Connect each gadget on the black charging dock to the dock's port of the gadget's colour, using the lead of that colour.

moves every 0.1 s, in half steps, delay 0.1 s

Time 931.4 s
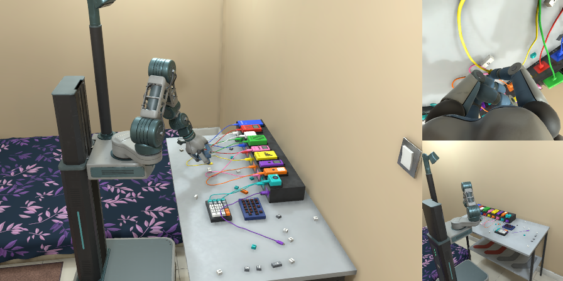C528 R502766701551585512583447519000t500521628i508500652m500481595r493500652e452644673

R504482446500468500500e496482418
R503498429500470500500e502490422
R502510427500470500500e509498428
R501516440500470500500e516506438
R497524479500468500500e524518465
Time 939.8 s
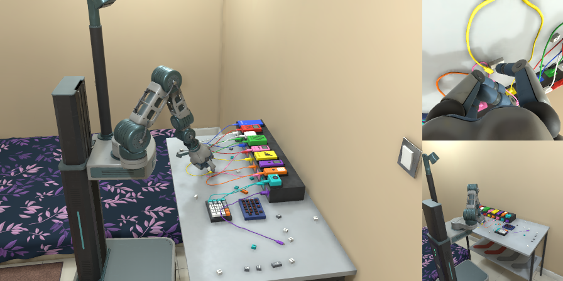C528 R503774698539585534563448557000t500521628i522500658m500481595r478500658e461650661

R506498508493448508500
R505498511492442506500e533506472
R503498512490440507500e530510480
R503498512489440505500e531512490
R504500514488440503500e529510500
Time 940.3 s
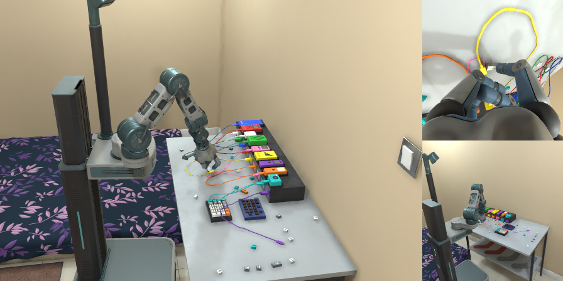C528 R504774701514590541528457586000t500521628i522500658m500481595r478500658e469651655

R504500514490442502500
R505500511490444502500
R504504509489450500500
R501508508493466499500
R499514507496484500500
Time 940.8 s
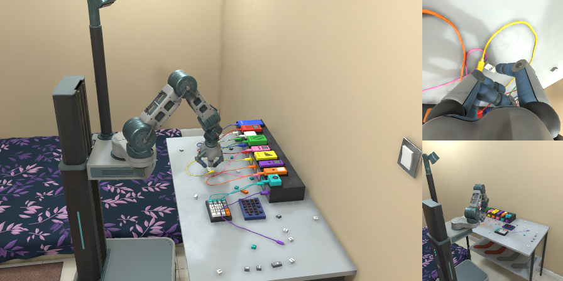C528 R504774704495594534486465593000t500521628i522500658m500481595r478500658e476653658

R499518503498494501500
R500518500
R500512500
hold
hold
